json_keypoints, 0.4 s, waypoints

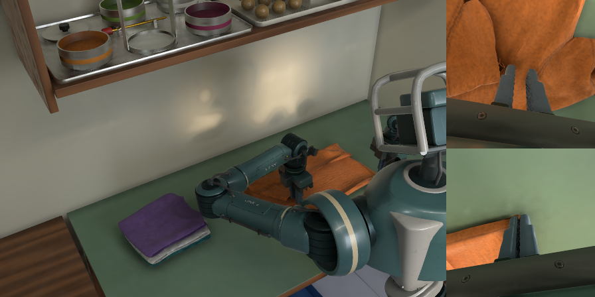R 420 -238 23, -1 10 -99, -99 -14 -1, 2. L 422 78 37, 2 -11 -99, -99 -13 -1, 16. Base. Camera -565 680 1075, 75 -28 -59, -38 -93 -4
{"right": {"points": [421.1, -250.5, 141.9, 431.1, -236.6, 22.7, 409.2, -239.7, 22.5]}, "left": {"points": [419.7, 91.2, 156.5, 404.5, 75.9, 37.1, 440.3, 80.6, 37.4]}, "base": [0.0, 0.0, 0.000]}

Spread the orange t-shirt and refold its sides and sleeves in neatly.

{"right": {"points": [420.8, -249.4, 142.3, 430.6, -235.9, 23.0, 410.7, -238.7, 22.8]}, "left": {"points": [436.3, 92.8, 145.4, 418.5, 77.1, 26.1, 458.4, 82.1, 26.3]}, "base": [0.1, -0.3, 0.000]}
